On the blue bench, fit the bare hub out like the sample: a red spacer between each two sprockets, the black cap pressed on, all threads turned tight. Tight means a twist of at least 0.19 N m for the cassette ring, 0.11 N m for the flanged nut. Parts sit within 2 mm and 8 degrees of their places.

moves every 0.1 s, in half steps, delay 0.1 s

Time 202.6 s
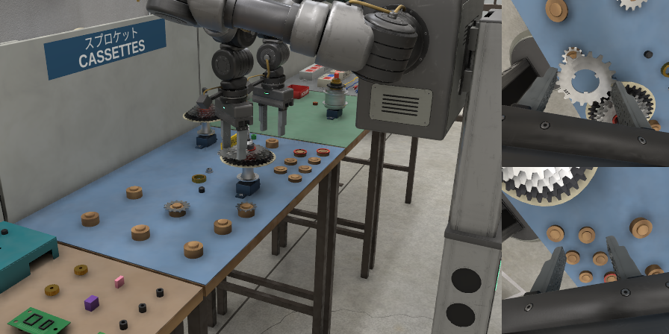C523 R516634626500600500426500567054e546535670 L490624566500600500455500589071e468527517

R554554586e561534562 L525452593500516500500
R552556587 L525460595500516500500
R553558585 L524474589500512500500
R551556583 L521490575502508500500
R547552574e570546548 L515510548
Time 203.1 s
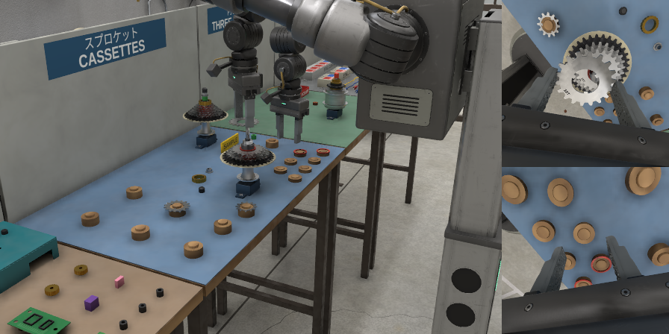C523 R530648647500600500426500567054e562544686 L496613589500600499467501595071e477520536

R538544561e563546537 L507522521e506510517
R528534545 L499518504
R517522531 L498508498
R507510515
R503502505
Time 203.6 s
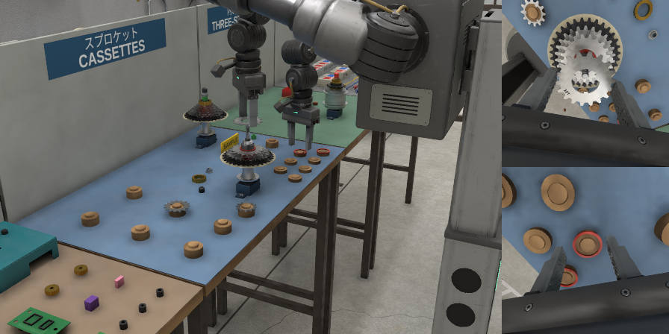C523 R538658662500600500426500567054e575553695 L498616596500600500469500595071e480522542

hold
hold
R500500500
R500506500 L500512500
R500516500 L500536500
R500520500 L500554500500502500500
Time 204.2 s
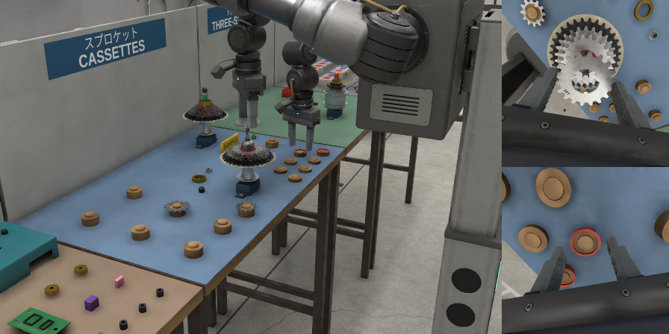C523 R539659663500600500426500567054e576553695 L498617596500600500469500595071e480523542

R500516500 L500558500
R498508498 L500548500
R500504498 L500534498
R500500498500500500460 L500520498
R502500500500500500460 L500514500
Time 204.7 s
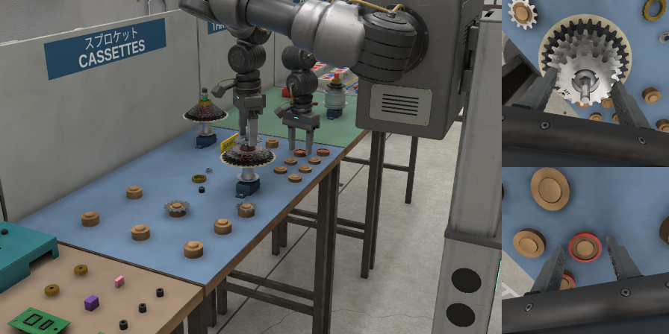C523 R539662663500600500426500567054e575556694 L498629596500600500470500595071e479532545

R500500500500500500460 L500508500
R500500500500500500460 L500506500
R500500500500500500490 L500504500
R500500500500500500490
R500500500500500500490
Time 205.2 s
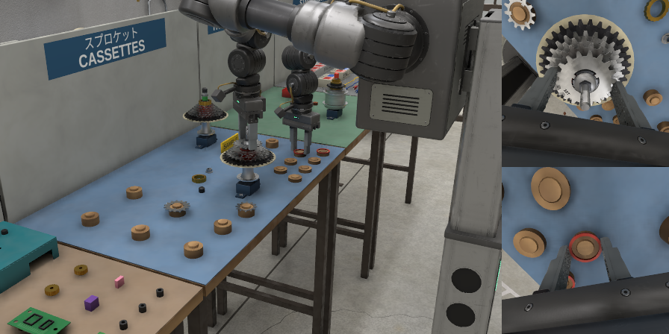C523 R539662663500600500426500567040e575556694 L498631596500600500470500595071e478533545

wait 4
L502508500
L502516500500498500500
L500516498
L500510500500500500519
L500504500
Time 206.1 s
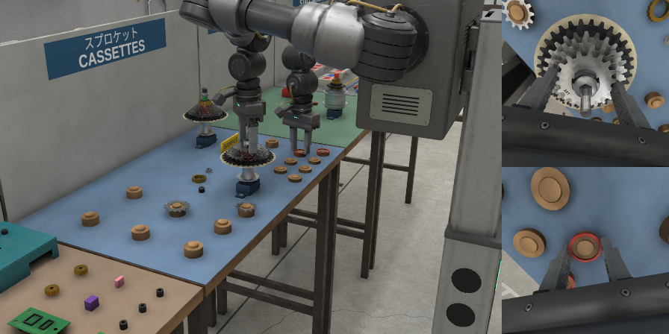C523 R539662663500600500426500567040e575556694 L498634596500600500469500595071e478535545

hold
hold
R500496498 L500498498
R496476491 L500484498
R489454480 L498470498
